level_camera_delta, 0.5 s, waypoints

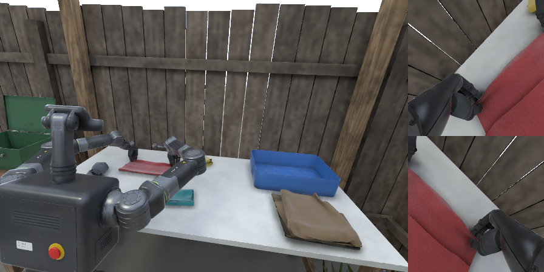R -193 624 1110, 0 100 0, -3 0 100, 4, tips 15 35 124, 21 55 126, 4 51 127, -13 50 122, -28 54 109. L -464 625 1158, 1 100 0, -37 0 -93, 4, tips 14 -34 124, 21 -55 126, 4 -52 125, -13 -57 121, -28 -55 109. Base. Camera 641, 1 35 94, 100 -4 0

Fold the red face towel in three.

R501504497500500500496t504529489i498481494m501488495r500497499l501495500 L498504496500500500496t501488497i499510497m501506498r500511500l500506500 B500500500
